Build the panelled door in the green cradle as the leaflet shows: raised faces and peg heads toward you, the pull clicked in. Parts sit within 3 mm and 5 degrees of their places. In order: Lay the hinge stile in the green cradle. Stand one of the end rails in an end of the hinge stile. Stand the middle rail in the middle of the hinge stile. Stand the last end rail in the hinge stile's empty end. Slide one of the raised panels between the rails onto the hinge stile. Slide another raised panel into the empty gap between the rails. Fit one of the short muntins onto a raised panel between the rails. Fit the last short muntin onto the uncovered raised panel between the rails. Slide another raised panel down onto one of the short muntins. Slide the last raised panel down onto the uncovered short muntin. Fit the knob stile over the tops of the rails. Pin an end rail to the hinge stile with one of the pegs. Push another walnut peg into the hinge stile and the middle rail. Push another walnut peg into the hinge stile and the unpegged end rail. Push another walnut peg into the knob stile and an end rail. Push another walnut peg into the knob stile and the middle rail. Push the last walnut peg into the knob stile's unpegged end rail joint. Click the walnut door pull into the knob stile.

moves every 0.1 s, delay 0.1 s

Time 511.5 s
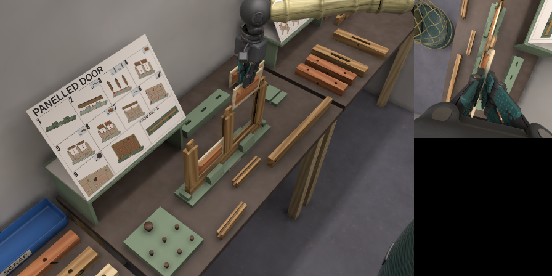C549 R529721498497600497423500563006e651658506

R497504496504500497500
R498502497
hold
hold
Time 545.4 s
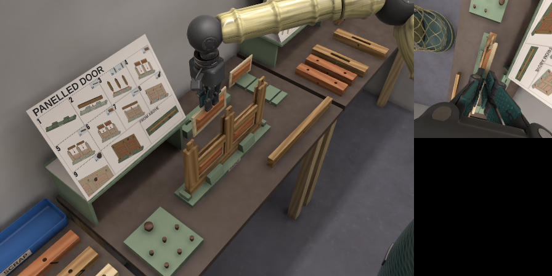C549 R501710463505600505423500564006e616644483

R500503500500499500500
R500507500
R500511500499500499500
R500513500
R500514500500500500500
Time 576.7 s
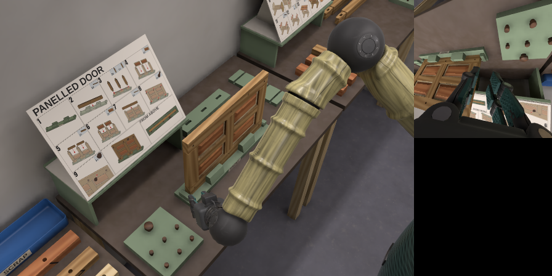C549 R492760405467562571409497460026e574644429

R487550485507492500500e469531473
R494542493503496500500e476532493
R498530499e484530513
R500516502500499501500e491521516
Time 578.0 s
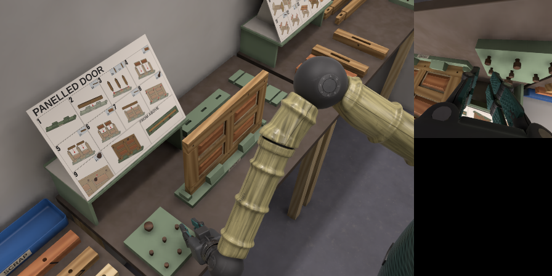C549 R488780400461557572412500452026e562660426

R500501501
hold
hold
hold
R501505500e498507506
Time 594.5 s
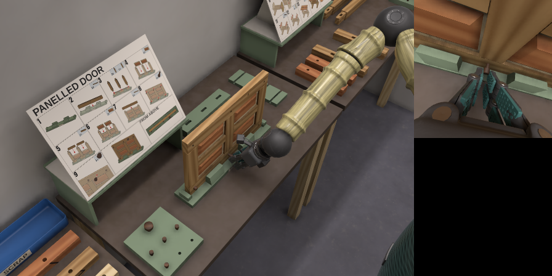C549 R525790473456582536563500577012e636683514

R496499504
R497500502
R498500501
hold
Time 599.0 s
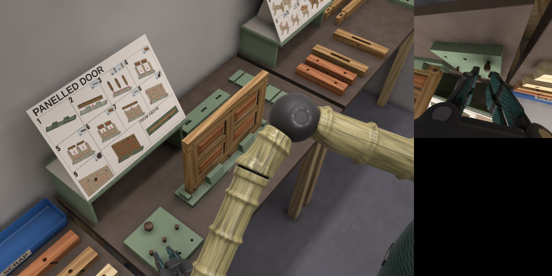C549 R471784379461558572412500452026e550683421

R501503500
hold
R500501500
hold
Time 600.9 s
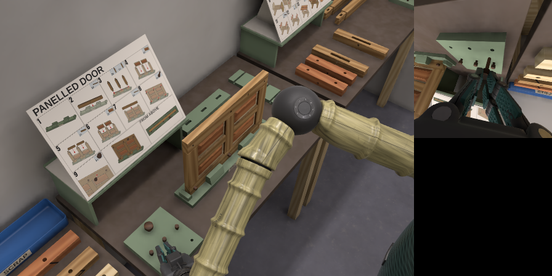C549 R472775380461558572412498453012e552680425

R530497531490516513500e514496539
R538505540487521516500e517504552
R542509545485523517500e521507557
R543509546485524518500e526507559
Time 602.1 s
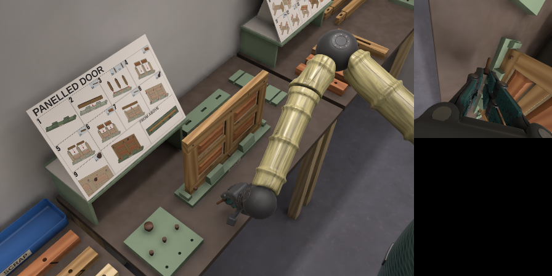C549 R520780433474577559444438556012e594689494

R536507549485523518500e564475529
R536507549485523518500e565463520
R535507549484523518500e566464515
R534507551484524518500e567467511
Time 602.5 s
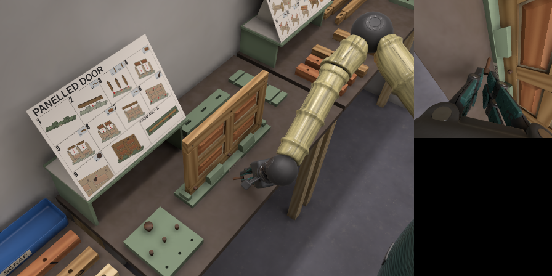C549 R536784454471582550486445582012e622682508

R534507552484524518500e566472507
R534507551485523518500e566478505
R533506551485523518500e564483503
R531507551485523517500e564495505
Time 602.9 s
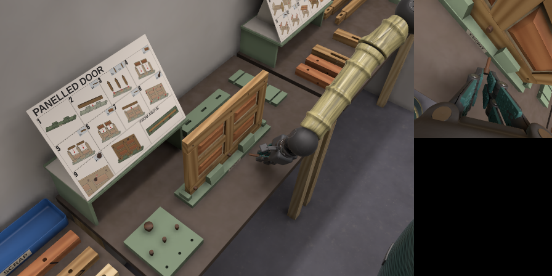C549 R551787477464583542529468590012e651670513

R525506550486521516500e567517510
R515506545489518513500e558530512
R501504534494511508500
R491501520498504503500
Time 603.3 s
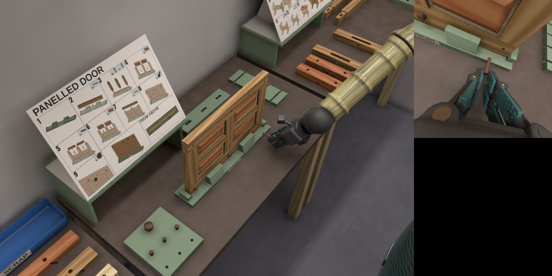C549 R561790501456582536562499578012e681677517

R491499508
R495498501
R499499501
hold
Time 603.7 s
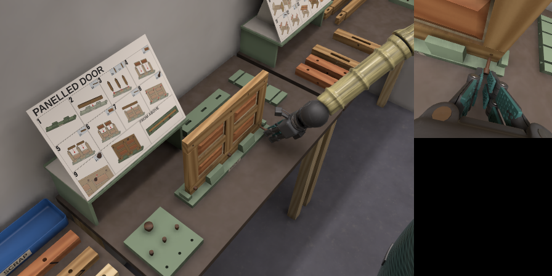C549 R558790504455582537564500577012e680677517

hold
hold
hold
hold
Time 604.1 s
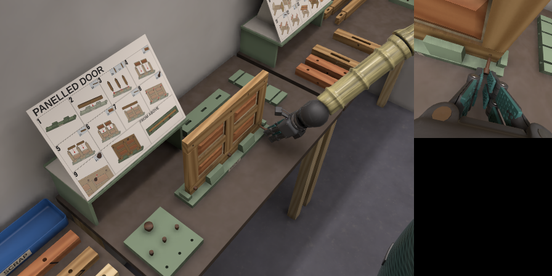C549 R558790505455582536564500577012e680677517

hold
R499498501499500499500
R497497502499499499500
R496498503
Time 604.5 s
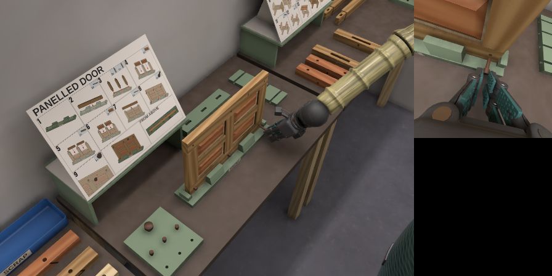C549 R558790505456582536563500577012e680677517

R496499503
R496499503
R496499503
R496499502
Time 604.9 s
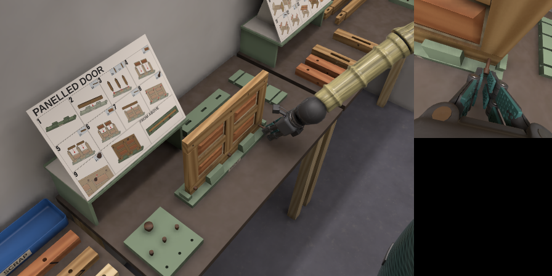C549 R556789507456582535563501578012e678676516

R496500502
R496500503
R496500503
R496499503
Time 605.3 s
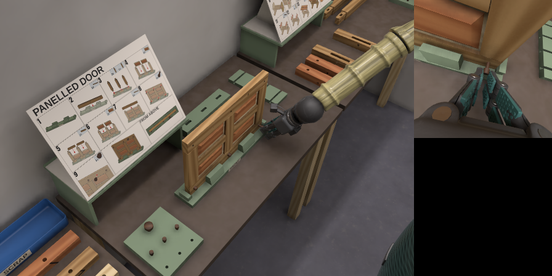C549 R555790508456582535563500578012e676675516

R496499503
R496499503
R496500502
R496500502
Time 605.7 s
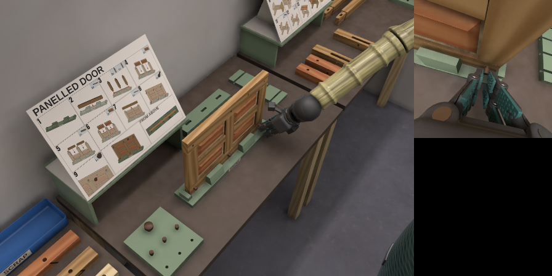C549 R553789509456582535563500578012e675675516

R497499502
R498499501
R498499501500500500500
hold
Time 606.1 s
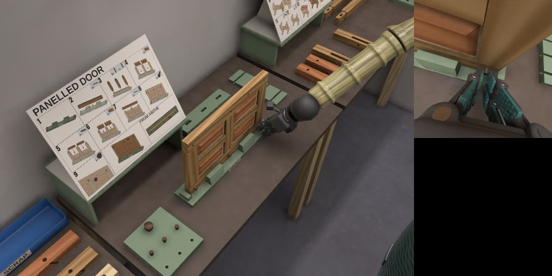C549 R552790510456583535563500578012e674675516

hold
R500500500
hold
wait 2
R499500499500500500514
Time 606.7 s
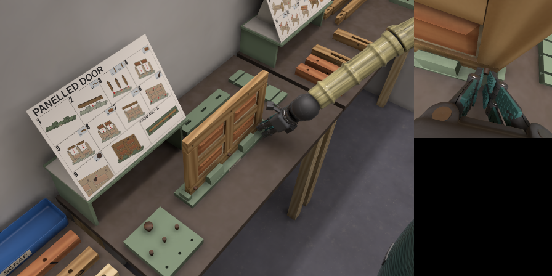C549 R552790510456583535563501578012e674675516

hold
hold
hold
R501499499
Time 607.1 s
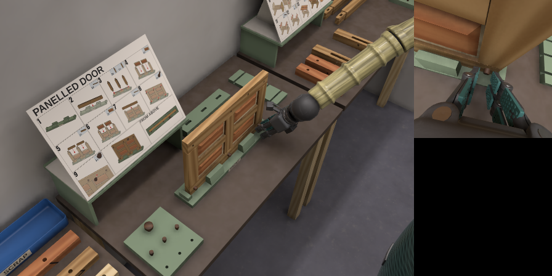C549 R552790510456583535563501578026e674675516

R510499491
R518499480501498498500
R514497464506491493500
R501495452511484487500e462473489
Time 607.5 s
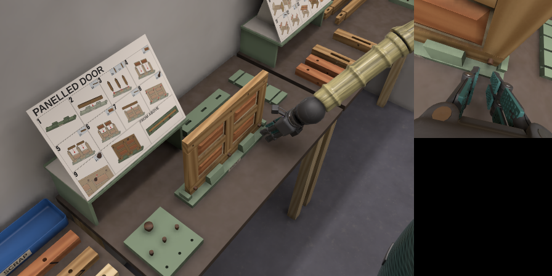C549 R557789504457583535561498580026e677675516

R481494450515478482500e442480490
R466493453517474479500e432496492
R460493456517473478500e431508494
R459493457517472479500e433516493
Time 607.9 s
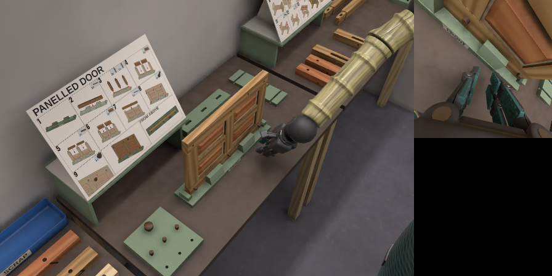C549 R548786483466585541526466591026e655668512

R458492457518472479500e435523493
R458491457518472479500e436528490
R459492458517473480500e439531488
R460493460517474480500e436517476
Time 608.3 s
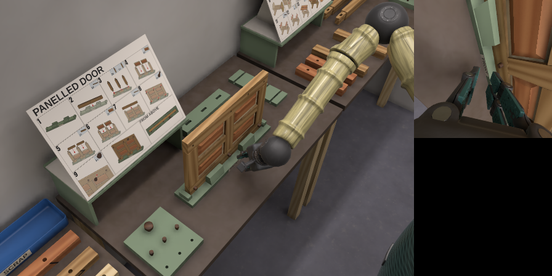C549 R530783465474582551474443578026e627677508

R460493459517473480500e435493461
R458491457518472480500e436480449
R458490457518472480500e441479445
R459491458518473479500e446482443
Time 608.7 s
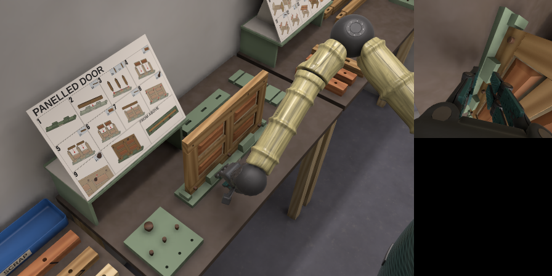C549 R512780446476575562430443542026e599677493

R459491459518473479500e451485442
R458491457518472480500e458487443
R458491457517472480500e463489443
R459492458517472479500e468491444
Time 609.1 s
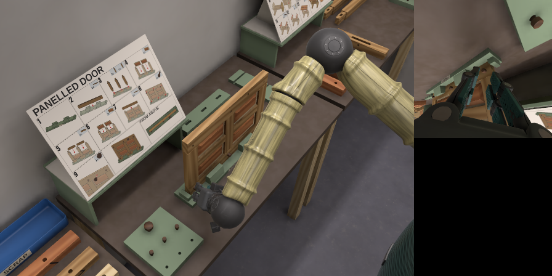C549 R494776428471566570407464495026e577670468

R460496460516474480500e472495447
R464502463515476483500e476501453
R477510476510484489500e483506470
R490516490504492495500e489510487
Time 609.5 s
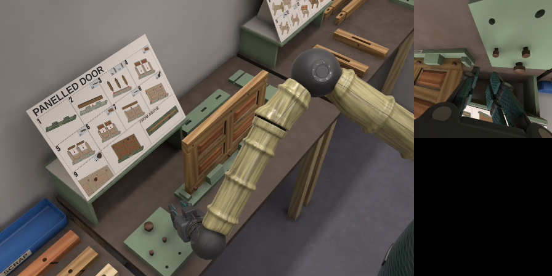C549 R478777410462558572411499455026e562670441

R497513499
R500507500
R501502500
hold
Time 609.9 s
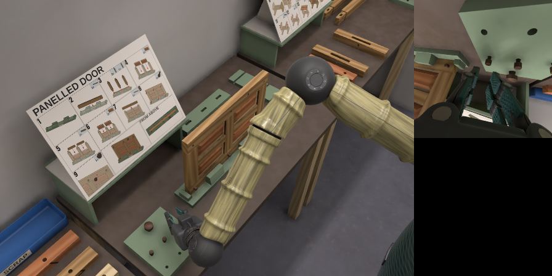C549 R477780410461558572412500452026e561672440

R500500501500500500500
hold
hold
R500505500
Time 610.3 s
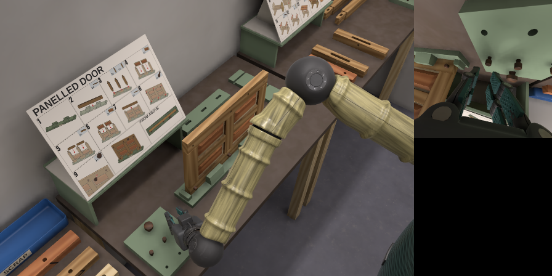C549 R477781410461558572412500452026e561672441

R500510500501500500500
R500510500
R500507500
R500504500
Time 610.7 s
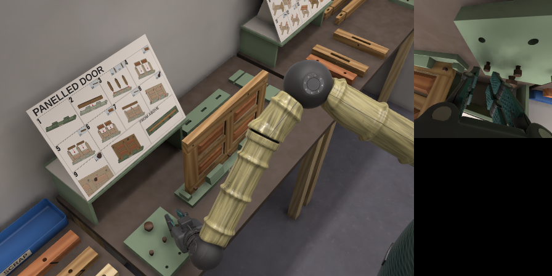C549 R477784410461557572412500452026e560673439

R500502500e500503503
R500501500e500503504
hold
hold
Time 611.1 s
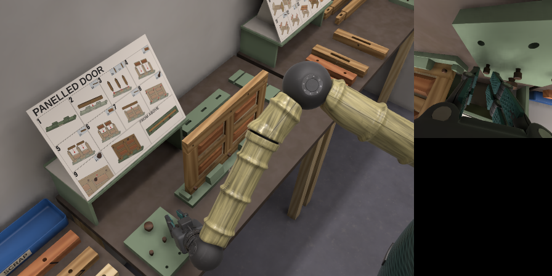C549 R477785410461557572412500452026e559675440

hold
R500500500500500500474
hold
hold
hold
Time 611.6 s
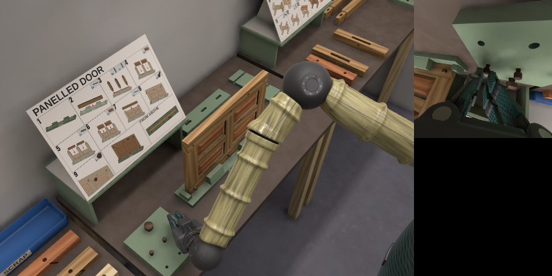C549 R477785410461557572412500452012e559675440

hold
hold
R500494500
R500484499
R501477500499501501500e508486504
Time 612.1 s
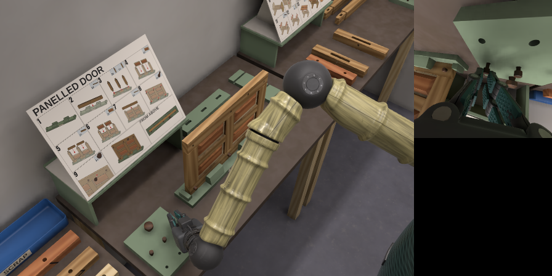C549 R477783410461557572412500452012e559674440

R503476500498503502500e509487507
R507478503494509507500e510490510
R512480504489517513500e511494517
R517481506484524519500e513498524
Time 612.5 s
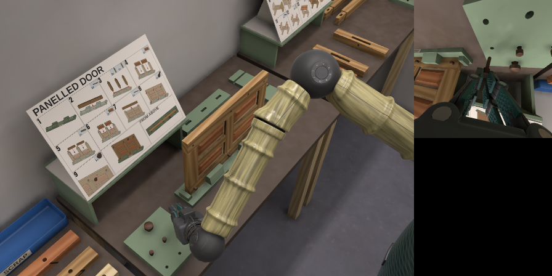C549 R479773411463559572408490461012e563668443

R520481507481529523500e515499529
R522481507480532525500e517500532
R522480507479533525500e520501534
R521481508479533525500e523502536
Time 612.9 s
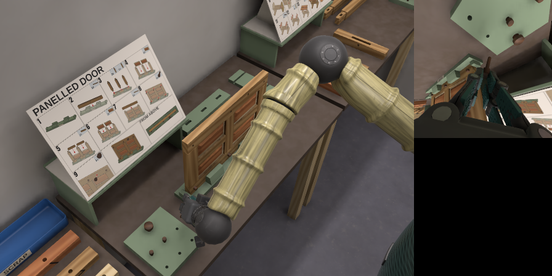C549 R488765414472568567412453510012e570667455

R520481510479534526500e525502537
R518480512478534526500e527503537
R516480512478533525500e529504538
R514480514479533525500e530506537
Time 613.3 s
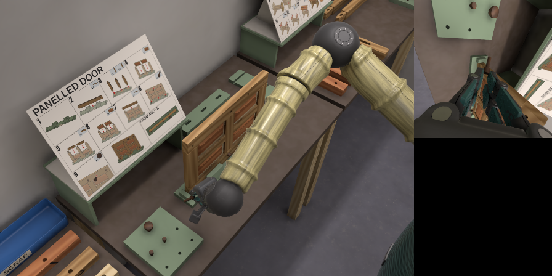C549 R497755419474579555460439569012e584669475

R512481515479533526500e532507536
R510480516479532526500e533508535
R509479517479532526500e534509534
R509480518479532525500e533510531
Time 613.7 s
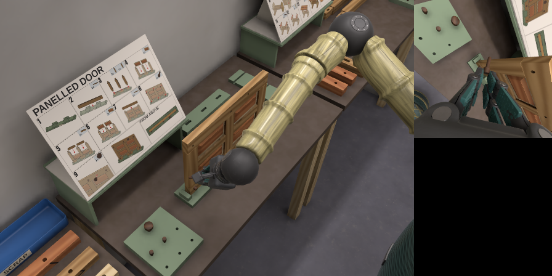C549 R501747425467583544514458590012e595671486

R508482517479531524500e532511528
R504484516483526520500e526509521
R497489514489517513500e516507513
R494494511495509507500e508505507
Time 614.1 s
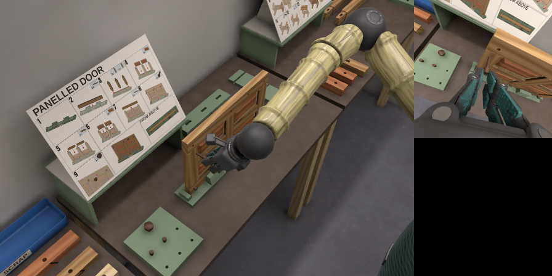C549 R503739432457583537559494581012e608675498

R495498506498504503500
hold
R500499500500500501500
hold
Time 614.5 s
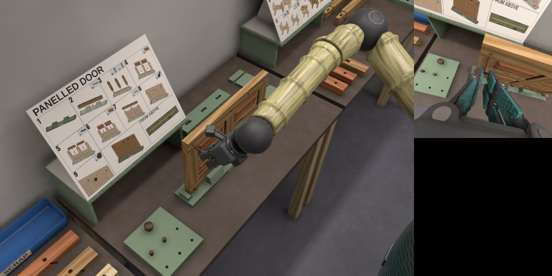C549 R502738435456582537563500577012e610677500

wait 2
R499500500
R498499501499499499500
R496498502498499499500
R496499503
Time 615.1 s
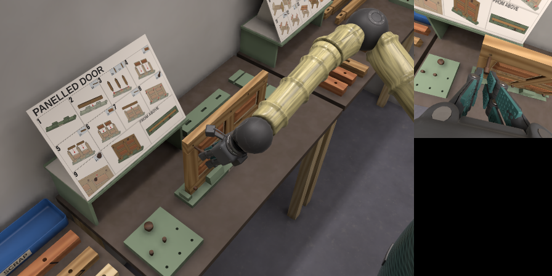C549 R501738435456582535563500578012e611677501

R496499504
R496500503
R496500503
R496500503
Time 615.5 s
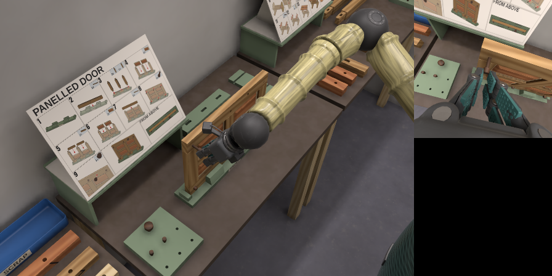C549 R499738436456583535563501578012e611677501

R496499503
R496499503
R496499503
R495500503e498504501
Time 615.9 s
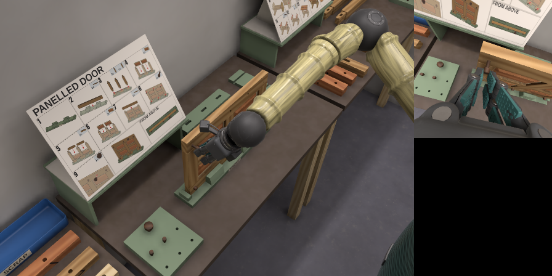C549 R498738438456583535563501578012e610677501

R495500503
R496500503
R496499503
R496498503499500499500
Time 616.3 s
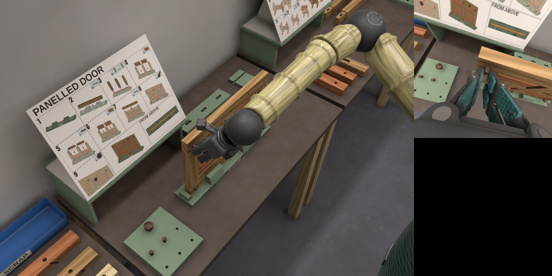C549 R496738439456583535563501578012e610678501

R496498503499500498500
R496498503499500498500
R496499503499500498500
R496499503499500499500
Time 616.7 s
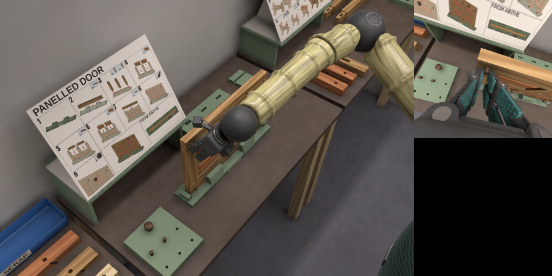C549 R494738441458585533563500578012e609678500

hold
R501499499
R504500497501500501500
R505500496501500502500
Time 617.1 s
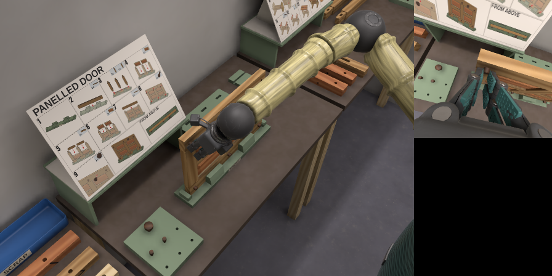C549 R493737441459585533563501578012e609678500

R505500496502500502500e501502501
R504501496502500502500e500502501
R503501497
hold
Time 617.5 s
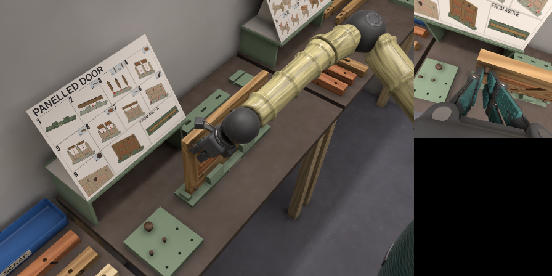C549 R495738440456583535563501578012e610679501

R500499499
hold
R500499499500500500514
hold
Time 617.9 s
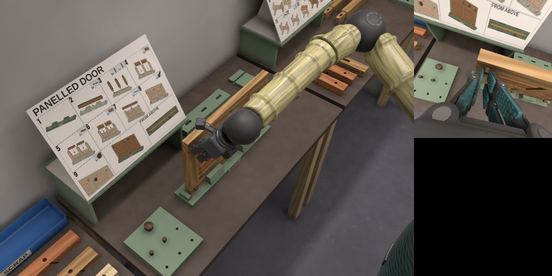C549 R496738440456583535563501578012e610678501

hold
R500500500
hold
R505502493502497498500
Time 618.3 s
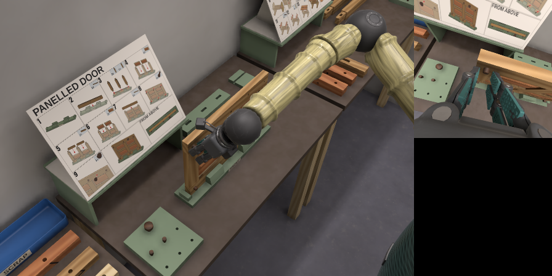C549 R496738440456583535563501578026e610678501

R513504483504494496500
R509510476509486489500e485492487
R498517475516476481500e471492477
R490522474519471476500e462491469
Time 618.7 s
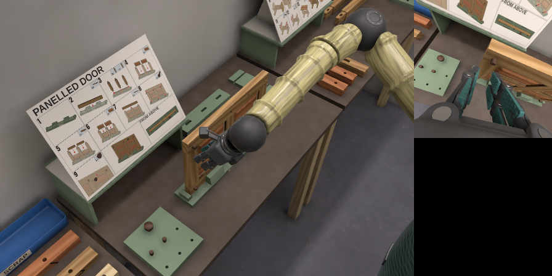C549 R499740434459584536553490584026e607676498

R488522474520469475500e461491465
R489520475521468476500e462491463
R489520476521468476500e463493461
R486521477520469476500e464495460
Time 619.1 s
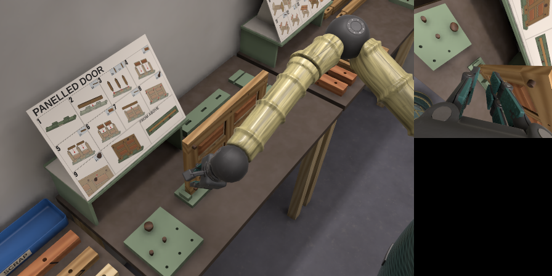C549 R494750422472584547494450586026e587671479

R485521478520469475500e465497459
R484520479520468476500e467498458
R482520480520468476500e470500458
R480521482520468476500e472502458
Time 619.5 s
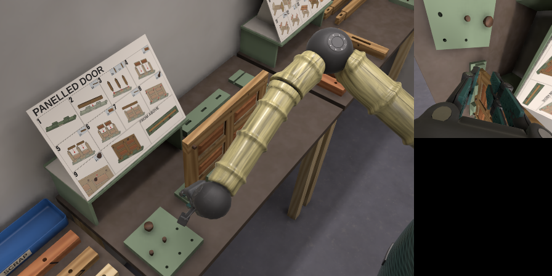C549 R487760412476577559438441552026e572671461

R478521483520468476500e475502459
R477520484520468476500e477503460
R477519485520468476500e480504462
R477520486520468477500e483503464
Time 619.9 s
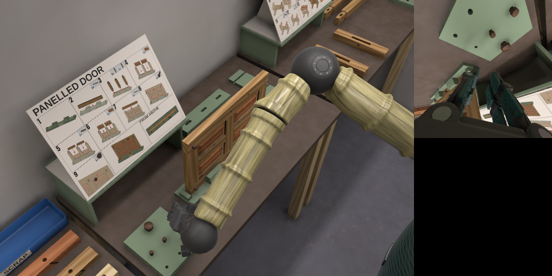C549 R479768406473568568409459505026e564672447

R478519486519469478500e485504467
R483518489514477483500e488507476
R490518493508486490500e492508486
R495514498504492496500e496506495
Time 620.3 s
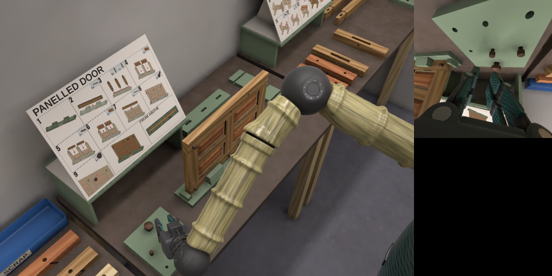C549 R470776400464559572409494459026e557674433

R498506499
R499502500500499500500
hold
R500500500
